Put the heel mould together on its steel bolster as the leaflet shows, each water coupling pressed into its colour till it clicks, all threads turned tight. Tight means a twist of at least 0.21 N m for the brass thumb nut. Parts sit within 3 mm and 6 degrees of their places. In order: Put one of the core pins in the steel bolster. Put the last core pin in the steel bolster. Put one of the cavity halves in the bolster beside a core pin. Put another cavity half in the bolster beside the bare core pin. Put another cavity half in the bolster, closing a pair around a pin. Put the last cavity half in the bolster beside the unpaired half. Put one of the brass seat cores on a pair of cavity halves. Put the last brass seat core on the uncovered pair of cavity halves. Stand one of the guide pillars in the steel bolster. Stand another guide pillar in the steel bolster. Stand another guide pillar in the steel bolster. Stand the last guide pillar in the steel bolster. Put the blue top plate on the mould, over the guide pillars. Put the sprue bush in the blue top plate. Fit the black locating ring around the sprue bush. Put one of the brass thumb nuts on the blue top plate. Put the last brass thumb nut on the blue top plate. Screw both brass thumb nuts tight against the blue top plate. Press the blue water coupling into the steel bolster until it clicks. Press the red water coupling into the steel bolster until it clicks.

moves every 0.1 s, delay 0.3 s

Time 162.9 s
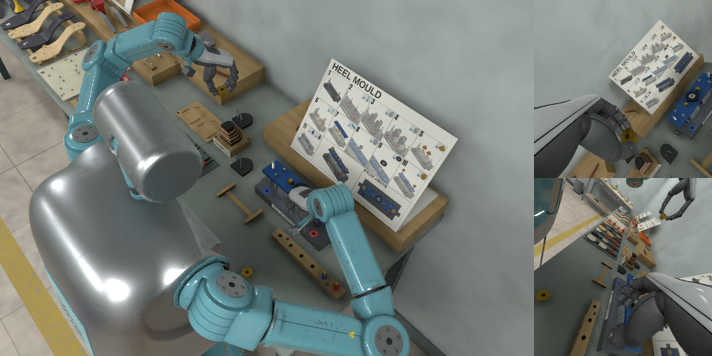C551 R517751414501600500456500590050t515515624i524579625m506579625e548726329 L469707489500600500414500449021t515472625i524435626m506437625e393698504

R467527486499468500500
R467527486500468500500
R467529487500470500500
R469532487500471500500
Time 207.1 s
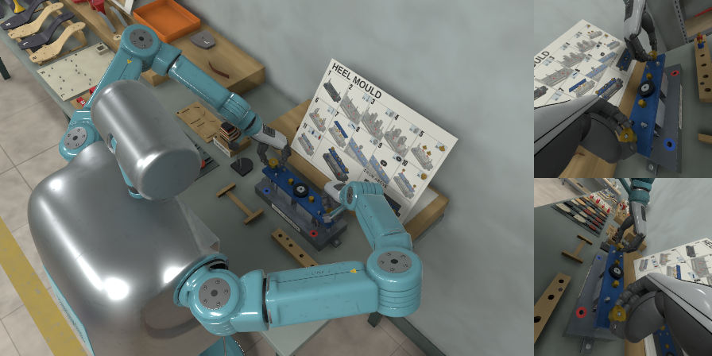C551 R542766433500600500477500597021t514528624i524564625m506563625e553691344 L503767477500600501400500504021t515471624i525435626m506435626e418684501

R499500499500530500500e503524496 L500500501500530500500
R499500500500537500500 L500500502500537500500
R499500500500542500500 L500500501500542500500
R499500500500549499500 L500500501500549500500
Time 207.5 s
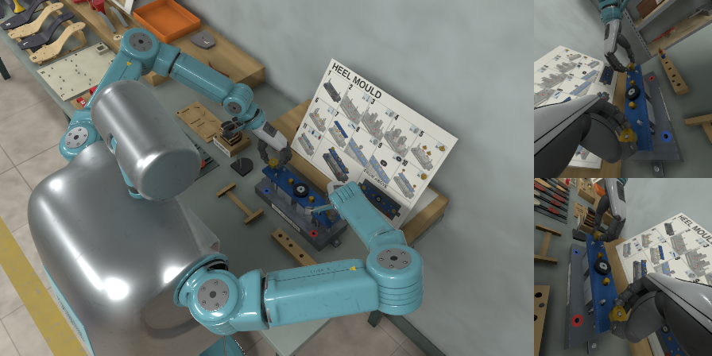C551 R541767433500600500513500599021t513528624i524565625m506564625e553690343 L503767477500600500408500538021t516472625i525436626m506436625e417691502

R499500500499555499500e492507544 L500500502501555501500
R499500501500558500500 L500500501501558500500t499486496m500507497
R499500501500559499500e484509550 L500500501501559500500e557505469
R499500501499559499500 L500500501501559501500
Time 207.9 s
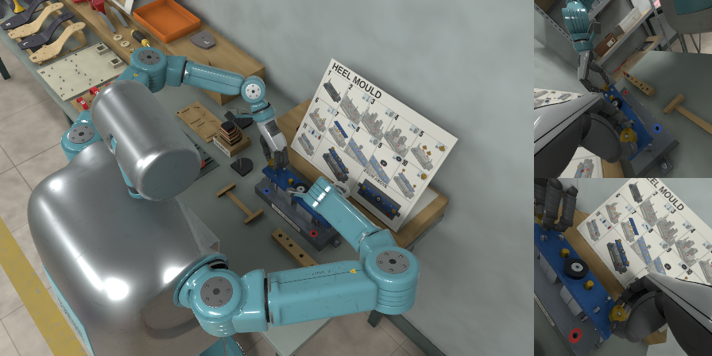C551 R541767433499600500567500574021t514528624i524565625m506564625e552697349 L503767477500600500446500584021t516471624i525435626m506436625e423703501

R499500501499558500500e478501546 L501500501501559501500
R499500501499558500500e476493543 L501500501501559501500
R499500501499555499500e477495536 L501500501502555500500
R499499501499535499500 L500500500502535500500
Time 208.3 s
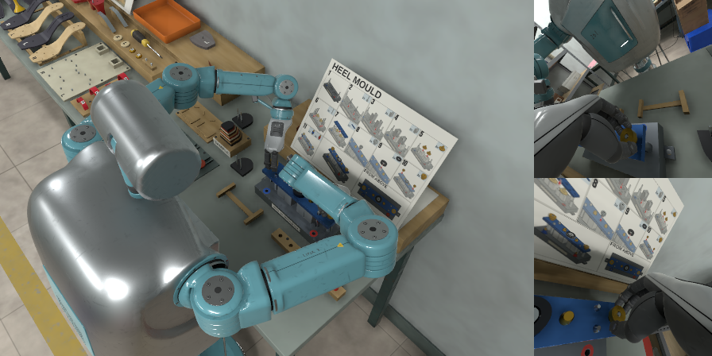C551 R541767433499600501600501498021t514528624i524564625m506563625e547701369 L503767478501600499527500596021t515471624i525436626m506436625e446707488

R500499501499513500500
L501500501502503501500
R500500500500500500500
L500500501501500500500
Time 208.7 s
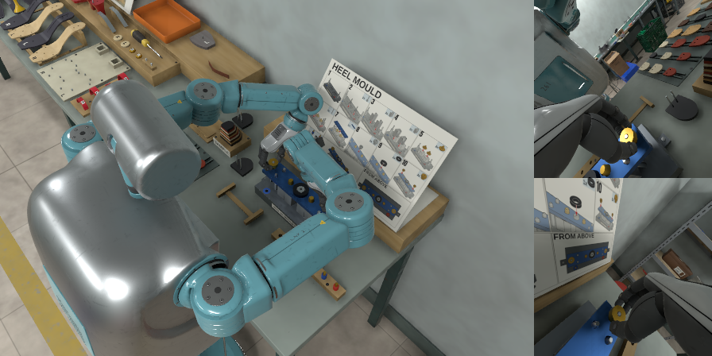C551 R541767433500600500574500433021t514528624i524564625m506563625e539700383 L503767477501600499584500555021t515472624i525436626m506436625e459706474

hold
hold
R500499500500499500500t502510498i499494499m500496499 L501499501500499500500t500489497i498507498m500505498
R500499501500498500500t501503500i500498500m500499500 L501499501500498500500t500496499i499503499m500502499
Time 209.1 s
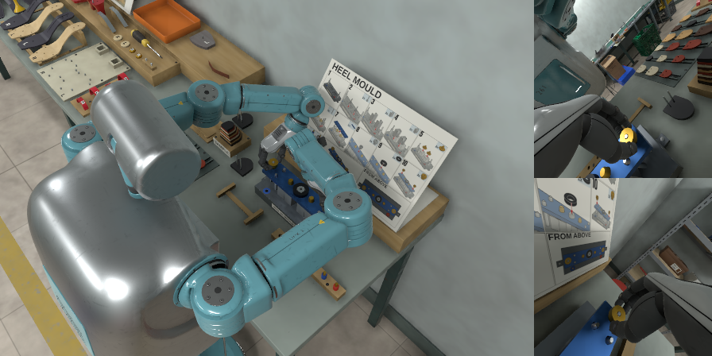C551 R541767433500600500573500431021t514528624i524564625m506563625e539700383 L503767477500600500585500552021t515472624i525436626m506436625e460706474

R500500501500497500500t500499500i500501500m500501500 L500500501500497500500t500501500i500499500m500499500
R500500500500494500500t500499500m500501500 L500500500501493500500t500502500i500499500
R500500500500475500500t500498499i500502499m500502499 L500500500501474500500t500502500i500499500m500499500
R500500500500454500500t500498500i500502500m500502500e515484477 L500500501500454499500t500502500i500498500m500498500e474499531
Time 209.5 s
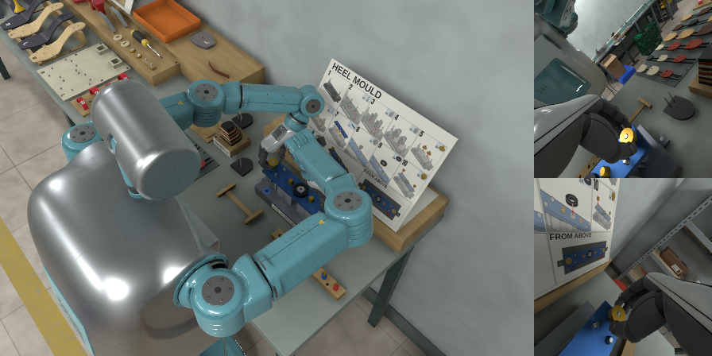C551 R541767433500600500574500433022t514528624i524565625m506564625e539700383 L503767478500600500584500554022t515472624i524435626m506435625e460706474

R500500500501444500500t500498500i500502500m500502500 L500500501500444499500t501503500i500497500m500496500
R500500500501442500500i500501500e520483461 L499499501499441500500
R500500500500442501500m500502500 L500499500499441499500m500498499e444498540
R500500499500442501500t501500500 L500499500499441499500t500501500m500500499
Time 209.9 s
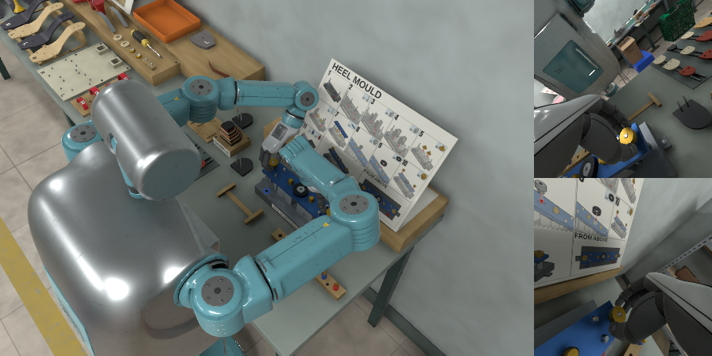C551 R541767433500600500593500463027t514525624i524567625m506566625e542697378 L503767478500600501560499580026t514474624i525433626m506433626e454707480

R500500499500442500500i500501500e514493451 L499499499499441499500m500501500e444490527
R501500499500443500500 L499500499499442499500t500499500
R501500500501451501500e505492467 L499499500499450499500t500499500
R501500500501460501500m501501500 L500499499499459499500i499500499e477477506
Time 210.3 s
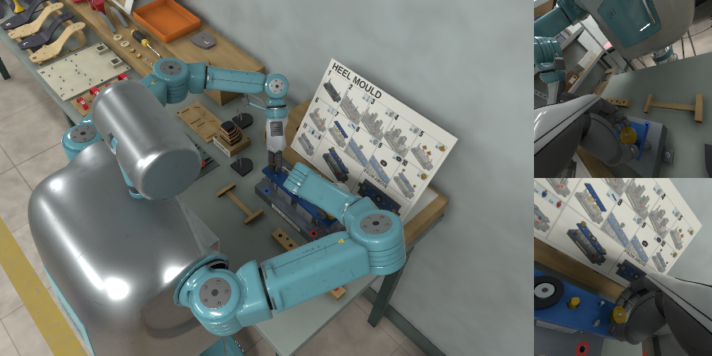C551 R541767433499600500589501546029t514524624i524568625m506568625e550691360 L503767478500600502479498598031t515477624i525430626m506430625e433706497

R501500500500464501500 L500500499500463499500m501500500e490467501
R501500500500468501500e496480502 L500500499500468499500
R501500500500473501500 L499500499499473499500e500475497
R501499501501476500500e500501500 L499500499499476499500e499491499
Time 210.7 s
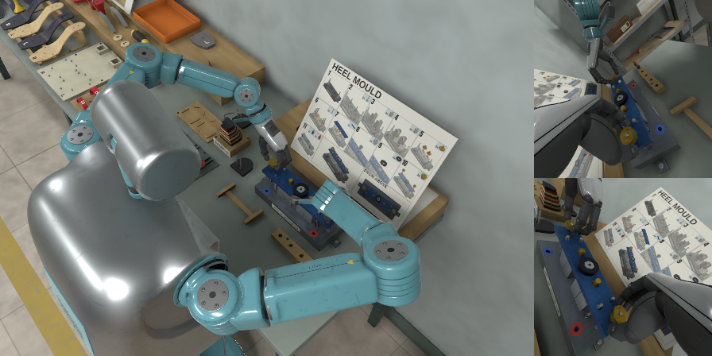C551 R541767433500600500536500593030t515524624i524569625m506569625e552688346 L503767478499600501419498559030t515476624i524431626m506431625e418698502

R501500501501476500500e506525490 L499500499499476500500e494507503
R501501500500475500500e508538488 L501499500500475500500e494519504
R500500500500470500500 L501500500500470500500e498524503
R500500499500464500500 L501500501500464500500
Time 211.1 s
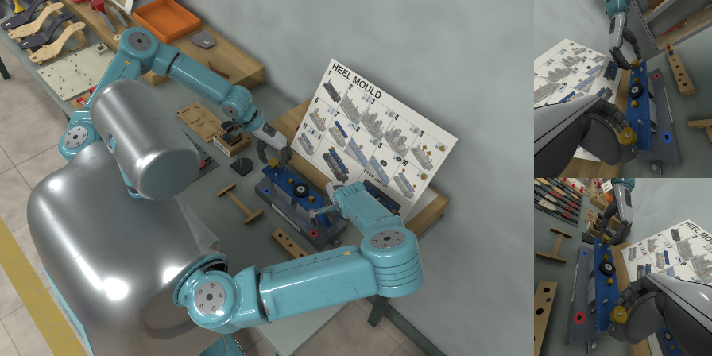C551 R541766433500600500495500600030t515524624i524569625m507570625e551682347 L502767478500600501402500521030t515476624i524430625m507431625e417688502

R500500500500459500500 L501499501500459499500
R500500500500452500500 L501500500500453499500e527508493
R500500500501446500500 L501501500500446500500
R500500501501442500500 L501500500501442500500e547508482
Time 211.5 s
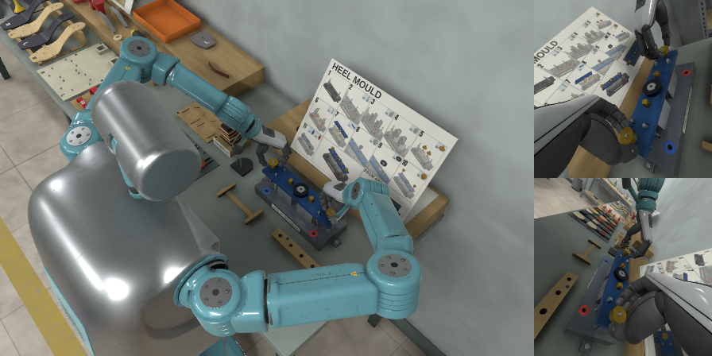C551 R541767433500600500454500589030t515524624i524569625m507570625e553697345 L502767478499600500403499477030t515476624i524430625m507431625e416696503

R500501501500441500500 L500500499501441500500
R499500501500441499500 L500500500500441501500e545510475
R499501500499441499500 L499502499500441501500e545497471
R500500500499441498500 L500501499500441501500e541493470
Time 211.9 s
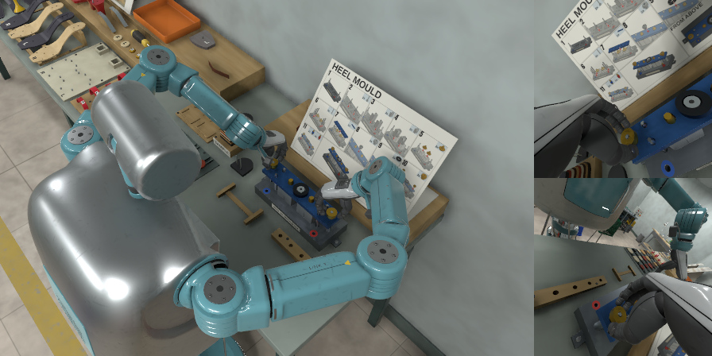C551 R542767433500600501405499533030t515524624i524569625m507570625e550706361 L503767478500600500445500417030t515476624i524430625m507431625e430700498

R501499501500444498500 L500499499501444501500e533495472
R501499501500462498500 L500499499500463501500e521496481
R501499500499484498500 L500499499500485500500
hold
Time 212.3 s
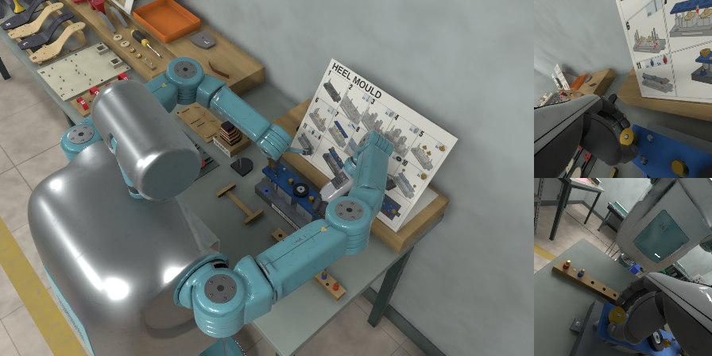C551 R541767433498600501414499450031t515524624i524569625m507570625e537707384 L503767478501600500527500404030t515476625i524430625m507431625e448700487

hold
hold
hold
R500500500500501500500t500504500i500496500m500495500 L500501500500502500500t500495500i500504500m500505500
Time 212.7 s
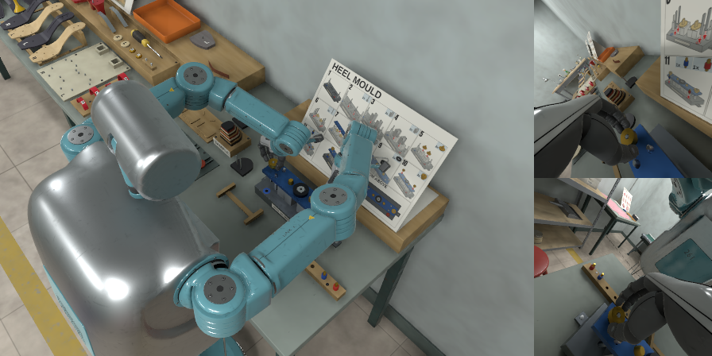C551 R541767433499600500435500424031t515524624i524569625m507570625e532706390 L503766477500600500558500418030t515476625i524430625m507431625e453700482

R500500500500502500500 L500501500500503500500
R500500500500503500500t500501500i500496500m500495500 L500500500500503500500t500495500m500505500
R500501500500503500500t500499500i500496500m500495500 L500500500500503500500t500500499i500504500m499500500
R500501500500503500500i500496500m500494500 L500500500500503500500t500496499i500501500m500502499
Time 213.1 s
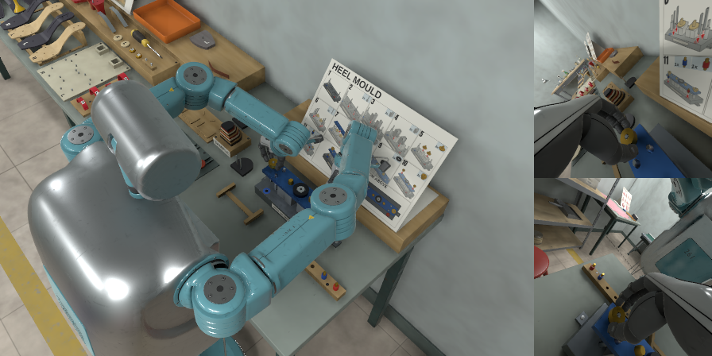C551 R541766433499600500435500424028t515525624i524567625m507567625e532706390 L503767477500600500556500417027t515474625i524432625m507433625e453700482

R500500500500507500500i500498500m500499500 L501500500500506500500t501491498i500503499m500504498
R501500500500526499500t501507499i499499500m499498499 L501500501500525500500t501486497i499504499m500507498
R501501500500546499500t502513497i499497499m499496497e524500470 L500500501500546500500t500489498m500505499e480484519
R501501500500556500500t502516496i499495498m499492496 L500500501500556500500t500489497m500505498
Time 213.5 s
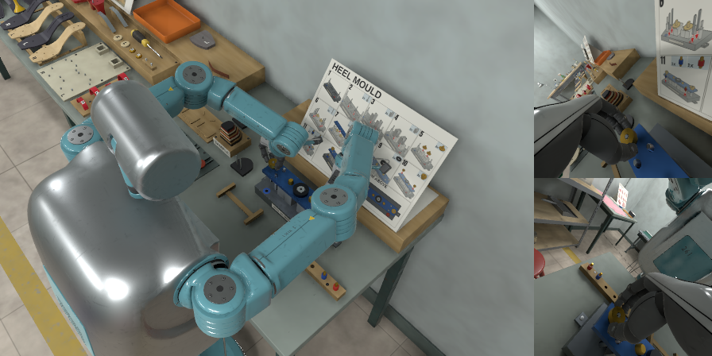C551 R541767433499600500431500428025t515524624i524564625m507563626e533706390 L503767477500600500552500415024t515473624i524434625m506434625e453699482

R500501500500558501500e533498446 L500500501500558500500t501487497i499505499m500506498
R500500500500559501500i499494498m500491497 L500500501500558500500t501486496e460486524
R501500500500559500500t501513497 L500500500500559500500t501485496
R501500500500559500500m500491497 L500500500500559500500i500505498e453492521
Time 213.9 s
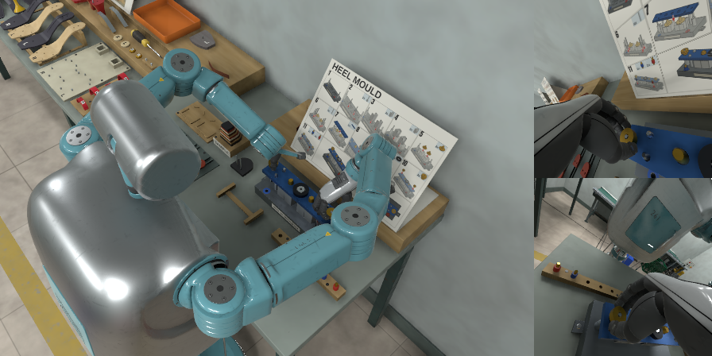C551 R541767433501600500401501484022t515527624i524563625m506564625e541707379 L503767477500600500489500401022t515472624i523434625m506435625e445694489

R501500499501558500500 L500500501500557500500
R500500499501550501500e507481462 L500500501500549500500e468492510
R500500499501541501500 L500500501499540500500
R501501500500536500500e500469490 L500500500499536500500e492484498
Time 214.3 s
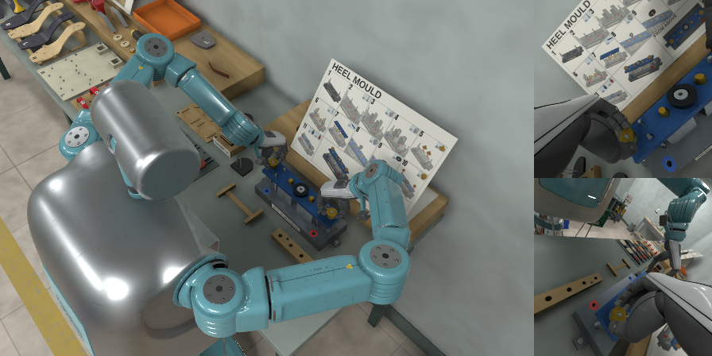C551 R541767433501600499423501564022t515527624i524563625m507564626e551704355 L503767477500600501418500443022t516472624i524434625m506435625e428690498

R501501499500532500500 L500500500499532500500
R501500499501527500500 L500500500500526500500t499487496i499507498m500507497
R500500499500523500500e498485501 L500500501500523500500e501497498
R500501499500522500500e500501497 L501500501500523500500t499489497i499506499e494516506
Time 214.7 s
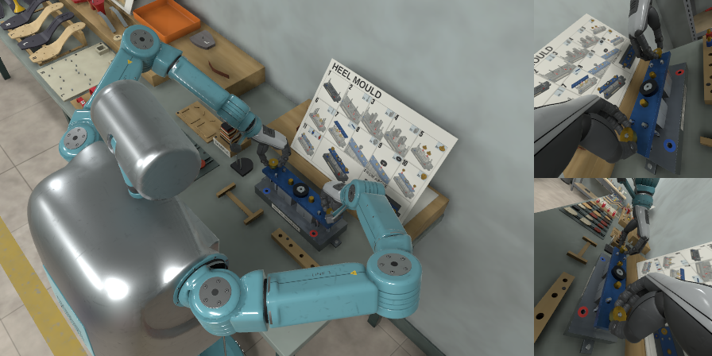C551 R541767433500600499472501596022t515527624i524563625m507564626e553694344 L503767477499600501400499498022t516471624i524434625m506435625e419685501

R500501499500523500500e503515494 L501499501500523500500t499492498i499505499m500505498e488533509
R500501499500528500500e503523494 L500499501500527500500t499489497m500506498e491542508
R500500499499535500500 L500500501500534500500t500487497i498506499
R501500499500540499500 L500500501500540500500t500486496i498506498m499507498
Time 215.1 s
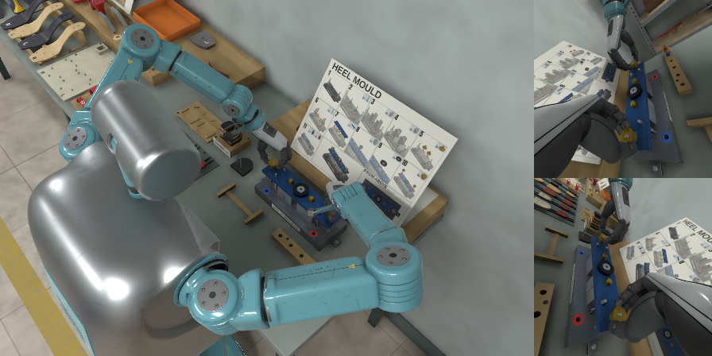C551 R541767433499600500506500600021t515528624i524563625m507564626e552688344 L503767478500600500405500532022t516471624i524434625m507435625e419684500

R500501499500547499500 L500500501500547500500
R500500499500554500500e494509538 L500500501500554500500t499487496i499507498e541518486
R500500499499558500500 L500500501500558500500
R500500499499559499500 L500500500501559501500
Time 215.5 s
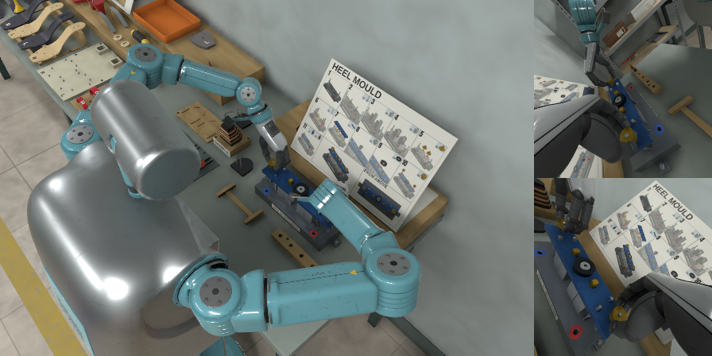C551 R541767433499600500555500584022t515528624i524564625m507565626e553696345 L503767478500600500433500575022t516471624i524433625m506435625e419700502

R500500499499559499500e482511549 L500500500501559501500e558503463
R499500499499558500500e479504546 L500500500501559501500
R499500499499558500500e476491544 L500500500501559501500
R499500500499557500500e476493539 L499500500502558501500t498488497i499508498
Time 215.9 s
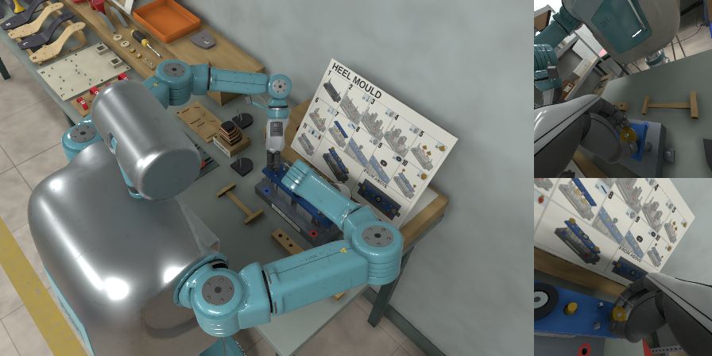C551 R541767433499600501599501515022t515527624i524563625m507564626e549700362 L503767478501600500510500599021t516470624i524433625m506435625e438706494

R499500500499541499500 L499499500502542501500
R499500500499518500500t499513497m499490496 L500499500501519502500
R499500500500504500500 L500499500501505501500i499507498m501507497
Lt499489496
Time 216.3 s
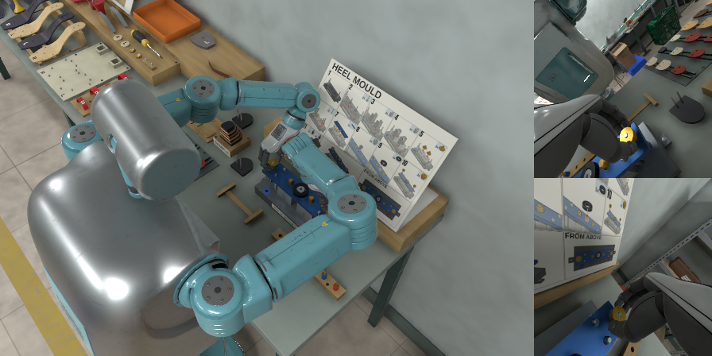C551 R541767433499600500578501437022t516527624i524563625m507564626e540699381 L503767477501600499580499560022t515471624i524434625m506435625e457706477

hold
Rt500512497i499495499m500491497 Lt499493498i499504499m500505498
R499500500500498500500t500505499i500498500m500496499 L500499501501499500500t500497500i500502500m500502500
R499500500500497500500t500499500i500501500m500501500 L500499501501498500500t500500501i500499500m499500500
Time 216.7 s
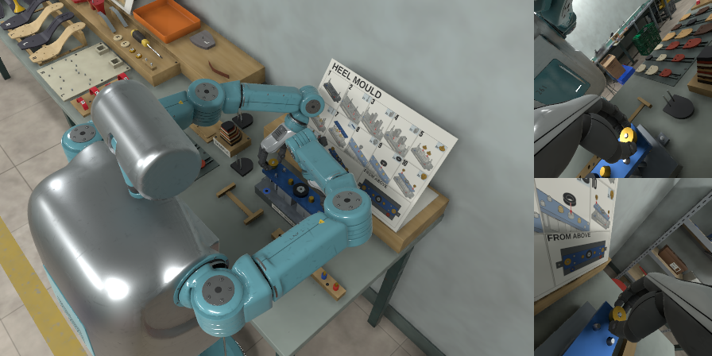C551 R541767433500600500572500430022t515527624i524563625m506564626e538701383 L503767477500600500585500552022t515471624i524434625m507435625e460706474

R499500500500496500500 L500499501500497500500t500501500i500499500m500499500
R499500500500495500500t500498500i500502500m500502500 L500500501500496500500t500501500i500498500m500499500
R500500500500480500500t499498500i500502500m500502500 L499500500500481500500t501502500i500498500m500498500
R500500500501459501500t499497500i500502500m500502500e514487480 L499500500500460500500i500498500
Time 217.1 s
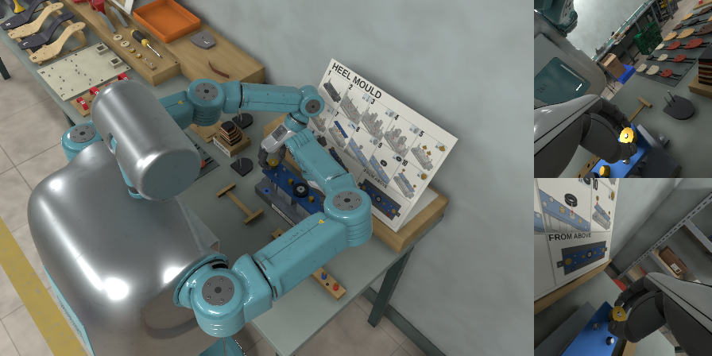C551 R541767433500600500573500432024t516526624i524565625m507565626e538700383 L503767478500600500584500554024t514472625i524433625m506433626e460706474

R500500500501445501500 L499500500500446500500i500499500e464500538
R500499500500441500500t500499500i500502500m500503500 L499500500500441500500i500501500
R500499499500442500500t500501500m500502499e519485458 L500499500499441499500t500502500e446497541
R500500499501442500500 L499500500499441499500m500500499
